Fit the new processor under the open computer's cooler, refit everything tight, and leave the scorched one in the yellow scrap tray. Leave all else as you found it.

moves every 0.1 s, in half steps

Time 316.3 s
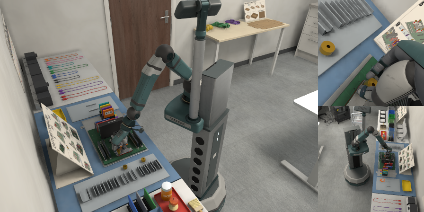C534 R447751506500600500421500439005t517535623i515566626m506544574e509627559

R484498485500500500500t499497501i501493498
R473498503500504500500t497497501i500499500
R472500517500506500500i500501500
R472500524500508500500i500502501
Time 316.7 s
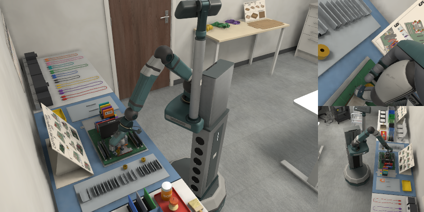C534 R443751505500600500420500440008t521530625i516561625m506544574e508629559

R476500525500506500500t493502499
R493500525t491506498
R513500516t492510497
R526498499499496502500t496509498
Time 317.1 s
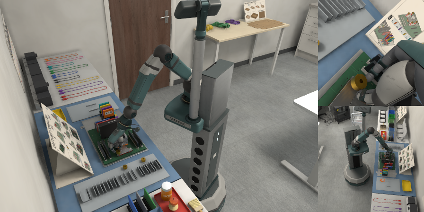C534 R442751510500600500418500442008t513530624i516562626m506544574e507628561

R530500483500494500500t500502500
R533502476500492500500t502499501i500497499
R527502474500492500500t503498501i501493499
R507500477i501491498
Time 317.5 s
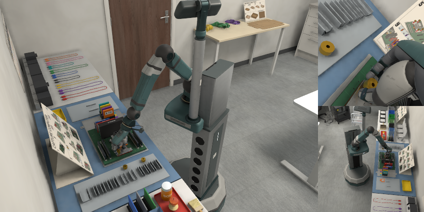C534 R447751506499600500421500438009t514532624i515566626m506544574e509627559

R482498485501500498500i501493498
R472498500501504498500i500499500
R473500515500506500500i500502501
R472500524499508502500
